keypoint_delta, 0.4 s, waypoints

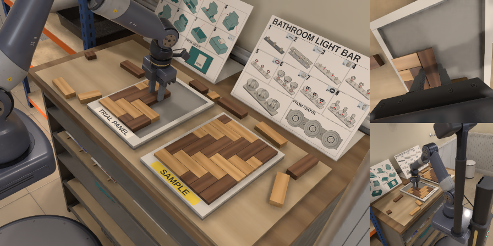R -37 692 952, -7 99 7, 68 10 -72, 34. Base. Camera 741, 5 65 76, 100 -8 0

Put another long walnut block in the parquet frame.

R499502500491499512511501490 B500500500
